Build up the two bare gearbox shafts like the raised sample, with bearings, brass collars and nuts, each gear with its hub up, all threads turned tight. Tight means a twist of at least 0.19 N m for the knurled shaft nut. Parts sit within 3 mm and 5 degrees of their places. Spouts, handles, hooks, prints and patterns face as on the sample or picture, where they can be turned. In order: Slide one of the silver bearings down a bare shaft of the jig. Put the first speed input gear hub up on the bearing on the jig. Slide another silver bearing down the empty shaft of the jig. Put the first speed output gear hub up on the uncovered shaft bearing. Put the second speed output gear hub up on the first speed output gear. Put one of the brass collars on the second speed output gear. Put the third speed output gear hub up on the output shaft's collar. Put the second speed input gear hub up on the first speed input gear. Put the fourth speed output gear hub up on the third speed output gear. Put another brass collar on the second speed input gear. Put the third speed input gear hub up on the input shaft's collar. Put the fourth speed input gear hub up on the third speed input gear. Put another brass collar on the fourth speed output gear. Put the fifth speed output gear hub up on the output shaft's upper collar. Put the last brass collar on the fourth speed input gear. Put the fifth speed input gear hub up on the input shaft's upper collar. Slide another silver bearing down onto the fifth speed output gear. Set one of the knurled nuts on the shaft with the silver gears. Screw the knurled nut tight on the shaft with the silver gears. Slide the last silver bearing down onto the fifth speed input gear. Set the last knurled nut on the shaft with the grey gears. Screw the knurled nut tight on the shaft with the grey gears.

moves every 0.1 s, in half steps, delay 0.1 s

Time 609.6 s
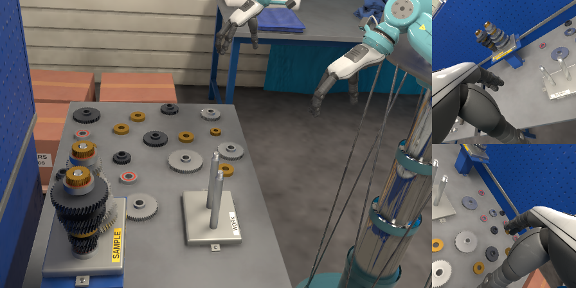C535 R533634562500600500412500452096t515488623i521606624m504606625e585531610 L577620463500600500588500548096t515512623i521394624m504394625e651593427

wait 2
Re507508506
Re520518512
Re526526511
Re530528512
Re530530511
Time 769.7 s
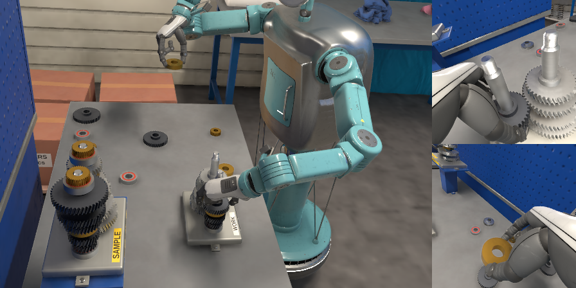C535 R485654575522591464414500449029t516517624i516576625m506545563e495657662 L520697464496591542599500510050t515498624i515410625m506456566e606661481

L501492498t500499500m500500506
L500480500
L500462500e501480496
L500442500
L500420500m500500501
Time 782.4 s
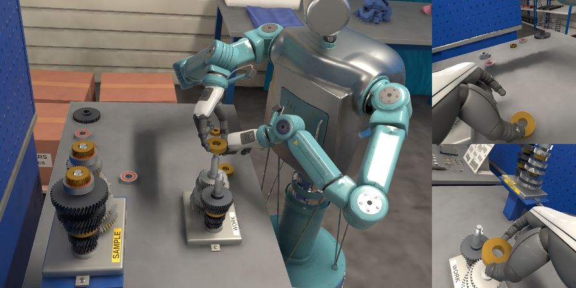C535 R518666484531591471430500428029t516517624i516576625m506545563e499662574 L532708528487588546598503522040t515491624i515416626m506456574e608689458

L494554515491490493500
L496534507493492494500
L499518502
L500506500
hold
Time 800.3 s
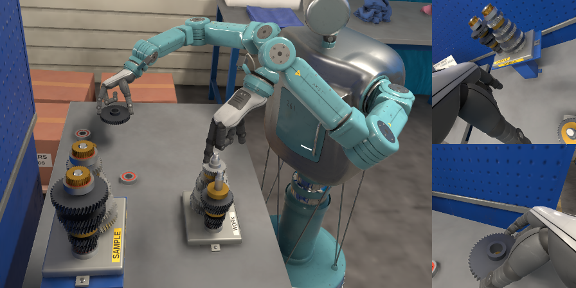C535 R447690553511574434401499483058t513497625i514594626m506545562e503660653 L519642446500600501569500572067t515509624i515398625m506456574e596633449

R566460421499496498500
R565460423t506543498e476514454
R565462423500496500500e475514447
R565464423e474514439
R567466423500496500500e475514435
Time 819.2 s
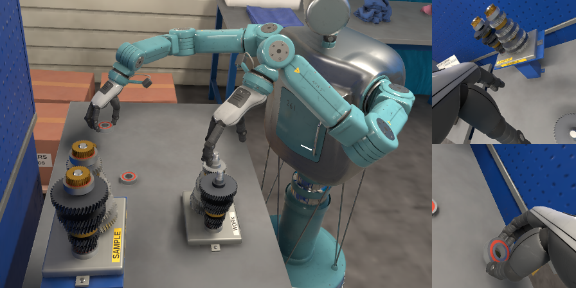C535 R442695543500600500426500433041t515519624i521576625m504575625e490658625 L519642446500600500569500572096t515512623i521398625m504394625e596633449

R575452440498494499500
R575454440501492498500t503529492e491482464
R577456439501492498500e491480458
R579458439500494500500e494484455
R579460439500494500500e496486449
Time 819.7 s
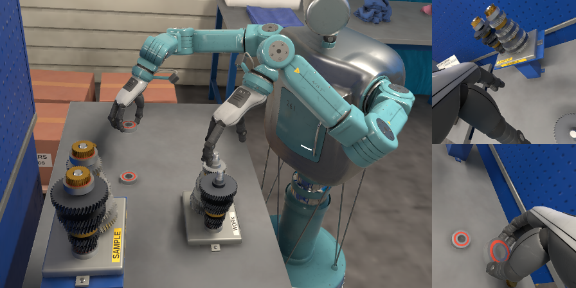C535 R461684528500600500430500429041t515519624i521576625m504575625e489655616 L519642446500600500569500572096t515512623i521398625m504394625e596633449

R577460439500494500500e497484443
R578462437501492498500e499482437
R580462437501492498500e502480434
R582464438500494500500e507480431
R582466438500494500500e512480429
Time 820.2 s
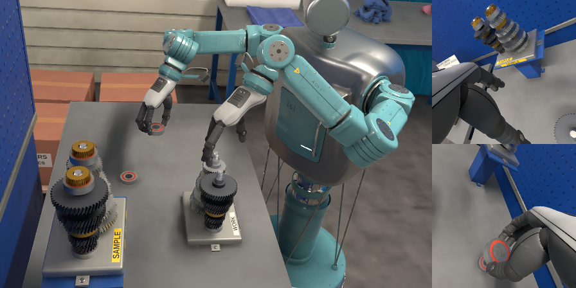C535 R484673510500600500435500424041t515519624i521576625m504575625e489650599 L519642446500600500569500572096t515512623i521398625m504394625e596633449

R580468437500492500500e516478428
R580468437500492500500e519476424
R580468435498494499500e525476424
R580468435498494499500e532474424
R580468437500494500500e538472425
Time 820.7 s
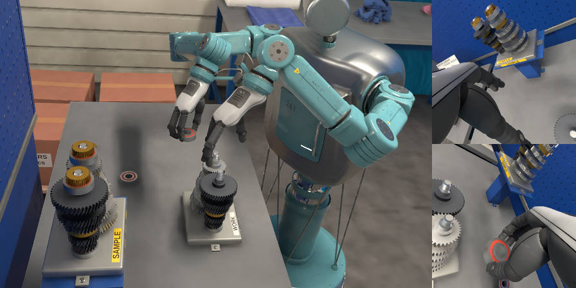C535 R504666494500600500439500421041t515519624i521576625m504575625e495643578 L519642446500600500569500572096t515512623i521398625m504394625e596633449

R571472445500494500500e537476434
R559474454498494499500e534478447
R542480468498494499500e525484463
R529486479500494500500e517488478
R513494489
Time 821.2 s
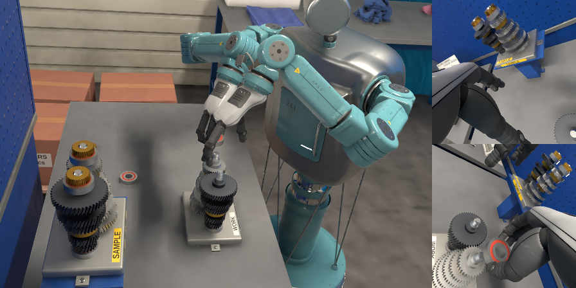C535 R518660483500600500444501417041t515519624i521576625m504575625e503638566 L519642446500600500569500572096t515512623i521398625m504394625e596634449

hold
R500498500
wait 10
Rt502528492i499480495m501491497
hold
hold
hold
Rt502530492i499479495
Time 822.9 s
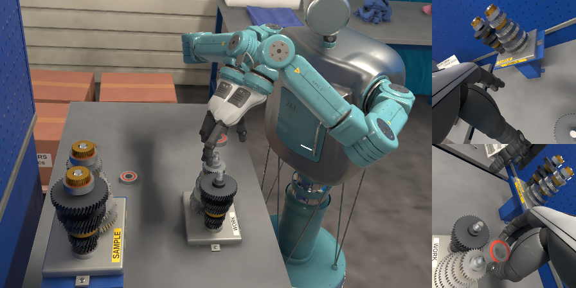C535 R518660483500600500444501417041t515519624i521575625m504575625e503638565 L519642446500600500569500572096t515512623i521398625m504394625e596633449

hold
hold
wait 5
R500524500t503529492i500480495m501491498
R499544502499500498500
R499544502
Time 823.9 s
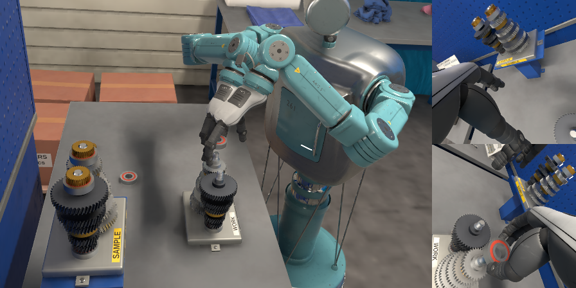C535 R518666483501600500444501417041t515519624i522575625m504575625e502641566 L519642446500600500569500572096t515512623i521398625m504394625e596633449

R500528500
R502520501
R500518500
R500520500
R500520500
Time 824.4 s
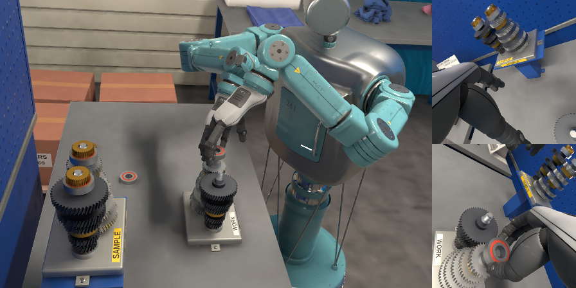C535 R518672483502600500444501417041t515519624i522575625m505575625e501645567 L519642446500600500569500572096t515512623i521398625m504394625e596633449

R500516500
R500512500t503522495i499485497m500493498
Rt501507499i499495499m500498499
R500502500t500499500i500501500m500501500
R500500500t500499500i500501500m500501500
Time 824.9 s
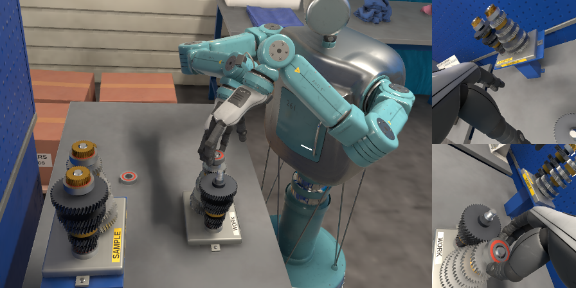C535 R518673483501600500444501417045t515517624i522577625m504577625e501647567 L519642446500600500569500572096t515512623i521398625m504394625e596633449

R500496500t500499500i500502500m500502500
R500478500499500502500t500498500i500502500m500502500
R502462501499500504500t501507500i499496500m500498500
R502468501t502523496i499485498m500492499
R500486500t504536489i499476494m500487497
Rt500498500i500500501m500499500
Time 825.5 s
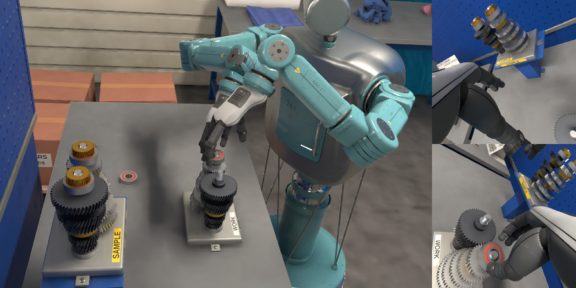C535 R519667483500600499444499417016t516537621i521564623m504571624e502643566 L519642446500600500569500572096t515512623i521398625m504394625e596633449

Rt499490503i501503502m500498501
R500502500t498489504i500505502m500501501
R500504500t501513497i500490497m500495499
R500508500t500498501i500499500m500497500
R500512500t500505499i500497500m500498500
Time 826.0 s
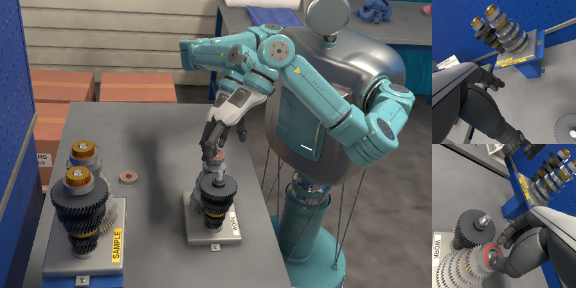C535 R518668483500600499444499417014t516536622i521562624m504568624e502644566 L519642446500600500569500572096t515512623i521398625m504394625e596633449

R500514500t499491502i500505502m500500501
R500514500
R500514500
R500516500t500496501
R499522502
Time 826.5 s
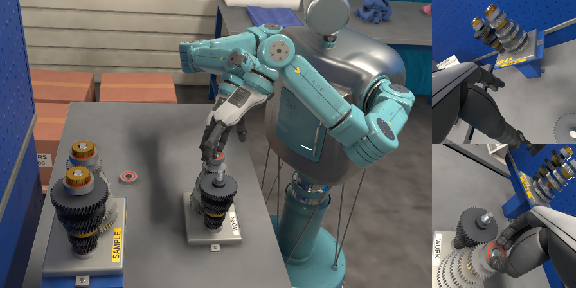C535 R519671483500600498444499417022t515529624i521566625m504567625e501645567 L519642447500600500569500572096t515512623i521398625m504394625e596633449

R498528501t500496501i500502500e496506505
R498534501
R498534501t499495501
R499534502t498495501i500503501
R498534501m499501501
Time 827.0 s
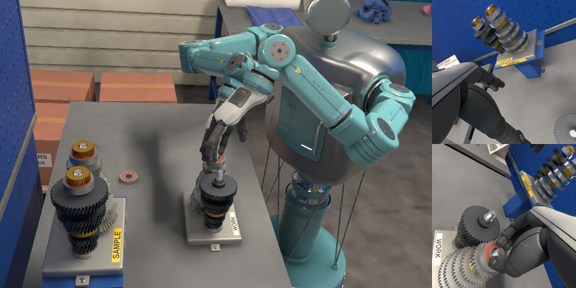C535 R519673483500600498444498417022t516529624i521565625m504566624e501646568 L519642447500600500569500572096t515512623i521398625m504394625e596633449

Rt498494501
R498534501t498494502i501504501m500501502
Rt497494502
Rt497493502m500502502
Ri500504501
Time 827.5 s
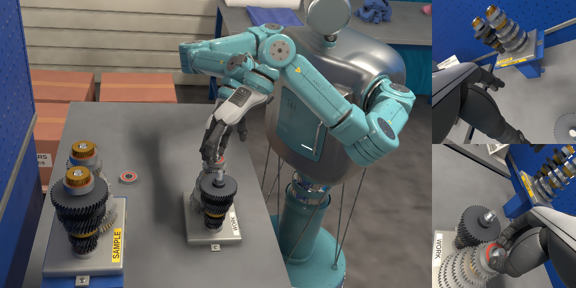C535 R519673483500600498444498417023t516529624i522567625m504566625e501646567 L519642447500600500569500572096t515512623i521398625m504394625e596634449

hold
Rt497492501
Rm500503501
hold
Rt496491502
Ri500502501
Rm501503502
Rt497490501
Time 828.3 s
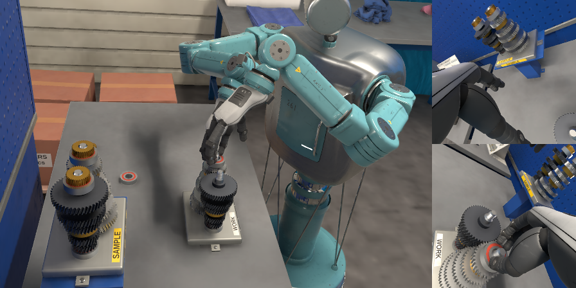C535 R519673483500600498444498417023t515529624i521567626m504567625e501646567 L519642447500600500569500572096t515512623i521398625m504394625e596633449

Rt497489501m500503501
Ri500502500
Rt497489501
R497528503
R497518503t497487501i500504500m500505501
R499508504t497480501i500510500m500512501
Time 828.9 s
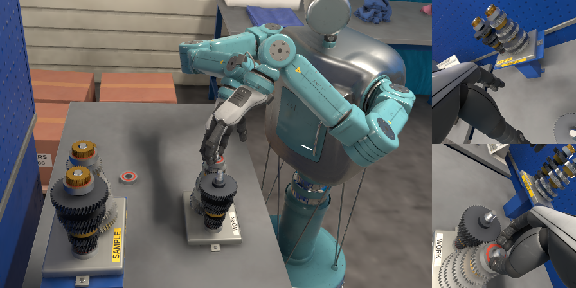C535 R519673483500600499444499417030t514524624i521569625m504568625e501646567 L519642446500600500569500572096t515512623i521398625m504394625e596634449

R499498504t498480501i500511500m500513501
R498490501t501495500i500506500m500512501
R498482499t502506499i500499500m500505500
R507470498t502510499m500497499
R518458495m500495500
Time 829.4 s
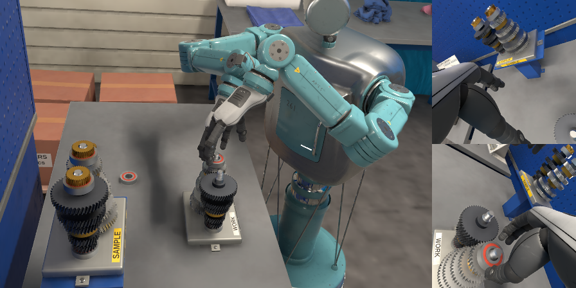C535 R519668483500600499444499417044t514517624i521575625m504578625e502644567 L519642447500600500569500572096t515512623i521398625m504394625e596633449

R545468496m500495500
R575486500t501498500i500503500m500501500
R583512515500498500500e516490482
R576534534e503490497
R556552553e488506513
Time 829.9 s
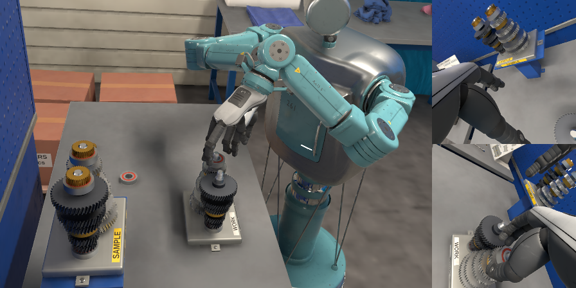C535 R536668486499600499445499417046t515517624i521577625m504577625e505640562 L519642446500600500569500572096t515512623i521398625m504394625e596633449

R539562563
R522568562
R511570557
R503564542
R499554525
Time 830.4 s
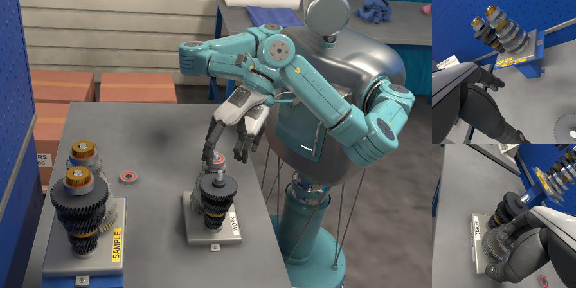C535 R542685501500600499445499417046t515516624i521577625m504578625e500650569 L519642447500600500569500572096t515512623i521398625m504394625e596634449

R499534510
R499514502
hold
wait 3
R501500498
hold
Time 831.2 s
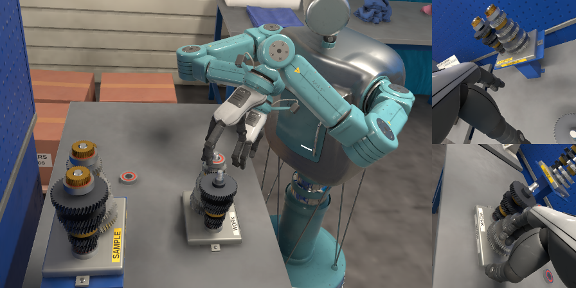C535 R542690502500600499445499417046t515516624i521577625m504578625e500652570 L519642446500600500569500572096t515512623i521398625m504394625e596634449

hold
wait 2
B499499498
B497496489
B493492475
R497500503 B489488461
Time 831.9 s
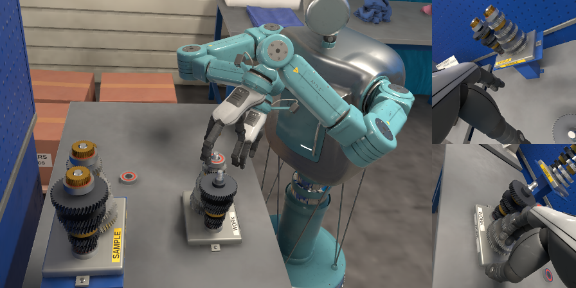C535 R540690505500600500443499418046t515516624i521577625m504578625e500652576 L516642450500600500571500571096t515512623i521398625m504394625e591634452

B485484449
B482481439
B480479432
B479478429
B478478429
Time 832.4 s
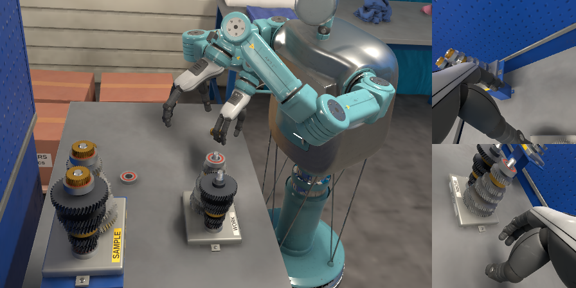C535 R528690542500600499424499435046t515516624i521577625m504578625e506652619 L491642494500600500586500551096t515512623i521398625m504394625e566634476

B479480432
B482482438
B485484446
B488487457
B492491471
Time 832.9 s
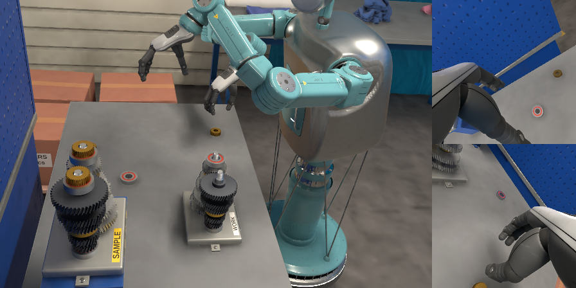C535 R525690574500600499412499452046t515516624i521577625m504578625e521652656 L479642535500600500595500532096t515512623i521398625m504394625e548634504

B496495486
hold
hold
hold
hold
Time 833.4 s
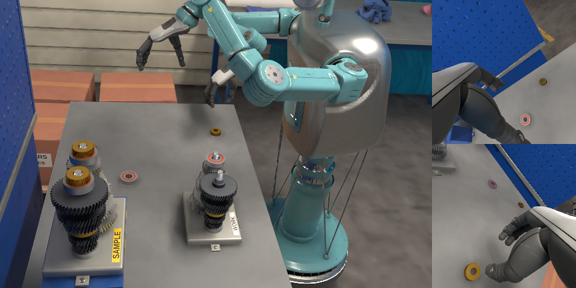C535 R525690580500600500410499455046t515516624i521577625m504578625e523652660 L478642543500600500596500528096t515512623i521398625m504394625e546634507

hold
hold
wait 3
R499512502495492495500 L496514493506504502500t500492501i500501500m500504500
R496524505489486489500 L492530485512508503500t500487501i500507500m500510500
R495540509488482484500 L486550475516510502500t500485501i500509500m500513500
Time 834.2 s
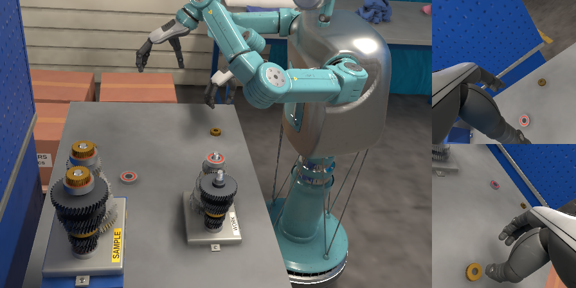C535 R525693580505600495414502450046t515516624i521577625m504578625e523655664 L477647541498600505597500524085t515502624i521404627m504401625e547637504

R497554512489482487500 L482564468520512503500t500487500m500513500
R496568513494490492500 L478580461520512503500t500494500i500508499m500512500
R499574512 L475592456518510503500t500494500i500509499m500505500
R500570508505508504500 L473596455514506502500i500503500m500505500
R500560506509514511500 L471596456512504501500t500498500m500501500
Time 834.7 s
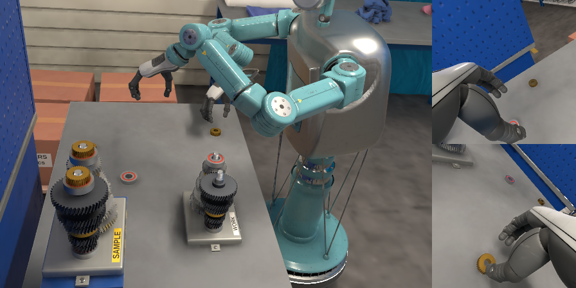C535 R525711583508599494415504447046t515516624i521577625m504578625e526667672 L470669531498598521599499516062t515491624i521414625m504414625e554653495

R503542503513518514500e501512467 L471596456t500492500i500503500m500503500
R504526501511518513500 L472596459502496501500t500499500i500502500
R500512500507512510500 L474596459496490499500t500495500i500503500m500503500e508530500
R500506500 L473598461490486497500t500503500m500501500e500526506
L473596463487482496500
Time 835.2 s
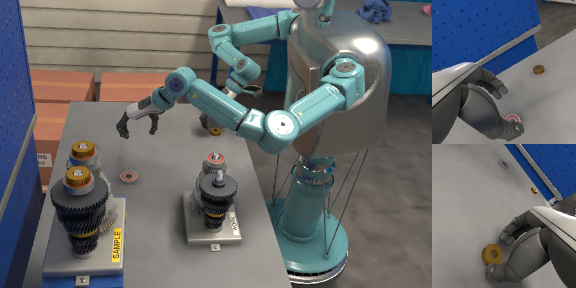C535 R525716584499600500410499456046t515516624i521577625m504578625e527669666 L464692521498598520598498521056t515487624i521416626m504417625e556662494

L474596466485480496500
L478586473480478497500
L485572481480476497500
L491554489482478497500
L495538495484484498500
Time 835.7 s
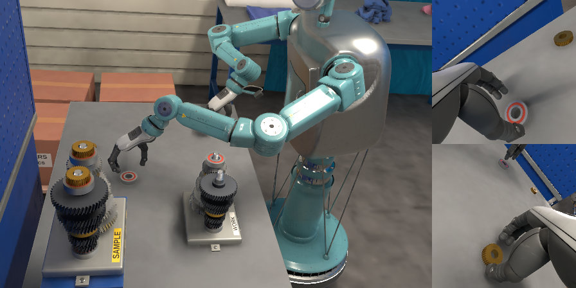C535 R525716584500600500410500456046t515516624i521577625m504578625e526669665 L459715514499600503591499541059t515490624i521417626m504416625e552669502

L496518499490490497500
hold
hold
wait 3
L501500498
hold
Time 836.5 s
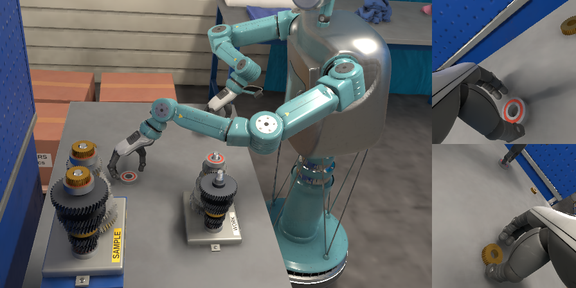C535 R525716584500600500410500456046t515516624i521577625m504578625e527669666 L458716514500600500590500544059t515490624i521417626m504416625e551669504

hold
hold
R501512498 L500514500
R501524498501500498500t500503500i500497500m500497500 L500526500t500497500i501502500m500503500
R501524498t500508500i500491500m500491500 L500524500t500492500i501508500m500508500
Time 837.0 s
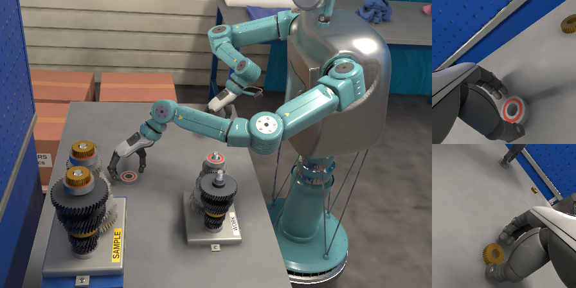C535 R525718583500600500410500456045t515517624i521577625m504577625e527671665 L458719514500600500590500544058t515490624i521417626m504417625e551670505

R500512500t500505500i500494500m500494500 L498512499499500502500t500488500i500512500m500512500
R500504500t500510499i500494499m500497499 Lt500495500i500503500m500501500
Rt502523494i499486496m500494497 L499502502t501483497i499509498m500504499
Rt503536487i499478493m500489496 Lt503468491i499518495m500509497
Rt504536486i499476492m500488496 L500502500t504462487i499525493m501513496
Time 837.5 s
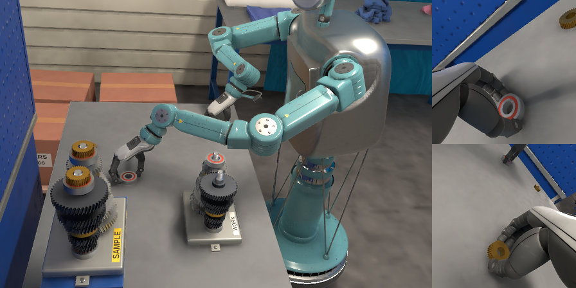C535 R525720583500600500410501456030t515526624i521570625m504570624e527672666 L458720514500600500590501544042t515481624i521424625m504424625e551671505

Rt504536486i499474491m501487496 Lm501513496
Rm501486496 Lt503462487i499527492m501516496
Rt504536485
R500498500 L500500500500502500500t503464487i499526493m500515496
R498492501500502500500 L501492502500506500500t502467489i500523494m500513496
R496480501500504500500t503535486i499476492m501488496 L505482505500512500500t502470491i500521495m501512497
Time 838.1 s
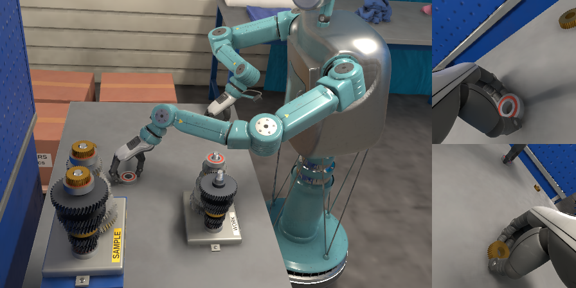C535 R525720583501600500410501456029t515526624i521569625m504570625e527672665 L458720514500600500590500543041t516480624i521425625m503424625e552671504

R489462503500506500500t503534487i499477492 L513464512500516500500t501472492i499519495m501511497
R479446507500506500500t503532487m501489496e491466504 L523450523500518500500t501474493i499518496e514480471
R466430511500506500500t503531488i499479493e489454511 L535438537500520500500t501475493i499517496m500510497
R455416512t503530489e487448515 L544430550500520500500t501476494
R448412515500500500500i499480494m500490497e488448521 L551428554501520498500i499516497
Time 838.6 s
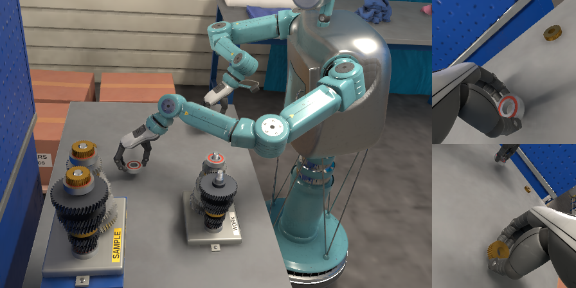C535 R518704586501600500408501461029t515525624i521570625m504570625e525662667 L466706521499600500596501527041t515481624i522425625m504424625e556667497

R445414518500494500500t502529490e492450527 L551428556501520498500t501474493i499517496
R443416517500488500500e496450528 L553430556500520500500t502473493i499518496
R443416517499484502500t502528490 L554430559502520501500t502472492m501511497
R444416515499478502500 L554432559502520499500t502471491i499519495
R443416517500474500500 L552432558501520498500
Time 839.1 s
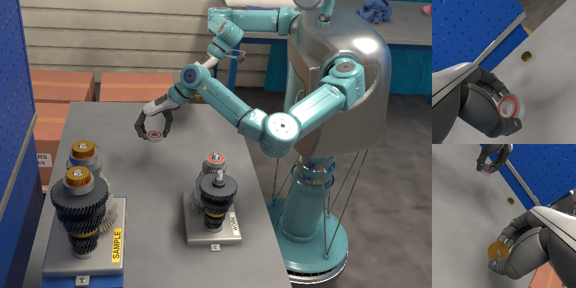C535 R503682590500600500413500450029t515526624i521570625m503570625e524650674 L480688536499600500600501508041t515481624i522425625m504424625e558661492

R445418518500470500500t503530489i499479493m501489496 L552432558501520498500
R448422516500468500500 L554432559501520498500
R457436513499472502500 L554432559500520500500
R469452508499476502500 L554434559500520500500
R484474506 L553434556501520498500
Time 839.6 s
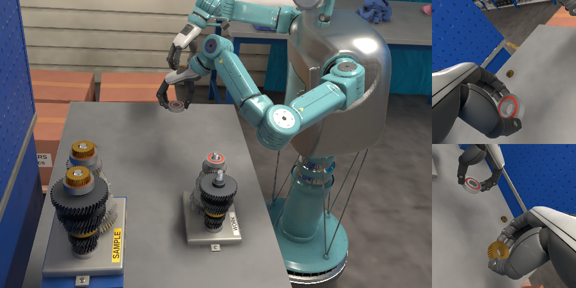C535 R491664594500600500428500431029t515526624i522570625m504570625e524642677 L493672550499600500600501492041t515481624i522425625m504424625e555655494

R495490503500496500500 L549438553501520498500t502470492
L540448544500518500500
L531460531500514500500
L516478517
L505492505501502498500
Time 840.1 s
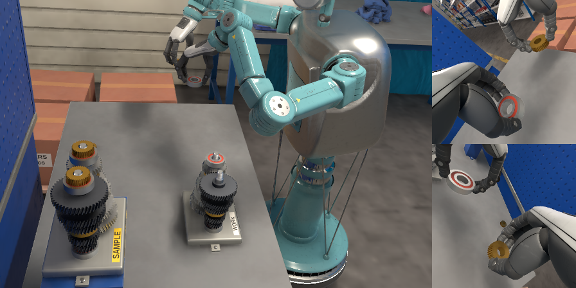C535 R490662594500600500431500428029t515526624i522570625m504570625e524642677 L504659562499600500597501476041t515481624i522425625m504425625e551649498

hold
hold
Lt503471492i499518496
hold
R501500498
hold
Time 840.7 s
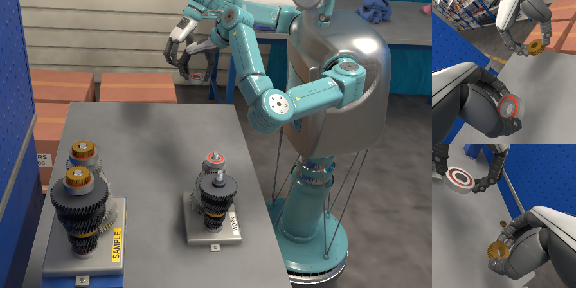C535 R490662594500600500430500428029t515526624i522570625m504570625e524642677 L504659562500600500597500476041t515481624i522425625m504425625e551649498

hold
hold
B501502504
B502508514
B504517528
B506525541
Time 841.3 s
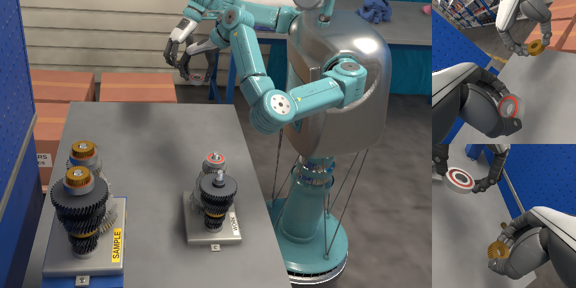C535 R490662588500600499433500426029t515526624i522570625m504570625e521642668 L505659557500600500598500479041t515481624i522425625m504425625e555649491

B507532553
B507538562
B508541568
B508543571
B508542570
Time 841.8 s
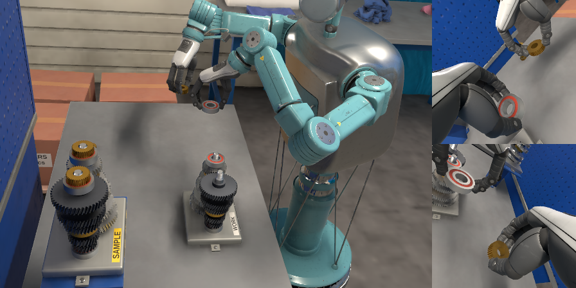C535 R497662537500600500451500413029t515526624i522570625m504570625e508642620 L518659509500600500600500502041t515481624i522425625m504425625e584649456

B508540566
B507535560
B506530550
B505523538
B503514525
